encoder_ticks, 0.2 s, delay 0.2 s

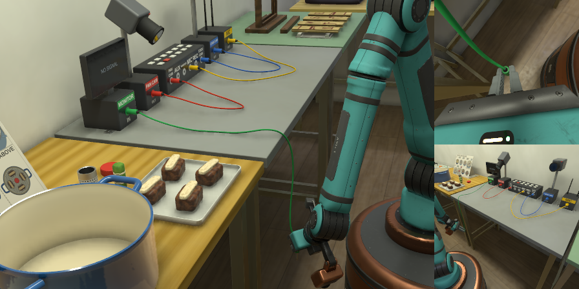R joints -84 20 141 -58 50 -24, 248 418 516, 63 -24 -74, -36 -93 -1, 13. Camera -570 1464 1439, 67 -62 -41, -70 -71 -6
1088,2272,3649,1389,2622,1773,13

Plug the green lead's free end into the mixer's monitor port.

1075,2117,3628,1623,2635,1551,0
